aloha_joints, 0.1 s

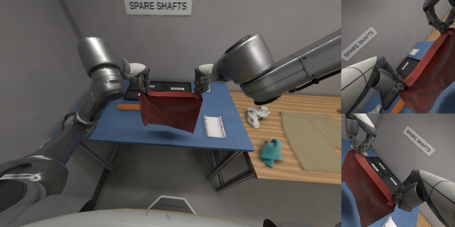R joints 135 60 -131 144 39 -47 114, 523 -76 340, 17 0 -99, 93 34 16, 0, tips 18 47 131, 26 52 135, 5 49 135, -12 51 131. L joints 46 35 -21 144 41 -116 46, 540 156 327, 19 0 -98, -92 34 -18, 0, tips 17 -42 135, 25 -55 136, 8 -54 135, -11 -52 132. Torso joints 833. Base. Head 5 48. Camera 134 7 630, 66 6 -75, 9 -100 0
[0.805, 0.617, -0.364, 2.521, 0.720, -2.019, 0.800, 0.00, 0.017, -0.042, 0.135, 0.025, -0.055, 0.136, 0.008, -0.054, 0.135, -0.011, -0.052, 0.132, 2.364, 1.046, -2.294, 2.519, 0.685, -0.814, 1.984, 0.00, 0.018, 0.047, 0.131, 0.026, 0.052, 0.135, 0.005, 0.049, 0.135, -0.012, 0.051, 0.131, 0.833, 0.000, 0.000, 0.000, 0.087, 0.838]

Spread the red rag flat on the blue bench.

[0.805, 0.617, -0.365, 2.519, 0.719, -2.017, 0.798, 0.00, 0.023, -0.086, 0.111, 0.019, -0.031, 0.124, 0.006, -0.044, 0.129, -0.011, -0.052, 0.132, 2.362, 1.046, -2.295, 2.516, 0.684, -0.812, 1.981, 0.00, 0.021, 0.075, 0.115, 0.018, 0.030, 0.123, 0.005, 0.039, 0.128, -0.012, 0.051, 0.131, 0.833, 0.000, 0.000, 0.000, 0.087, 0.838]
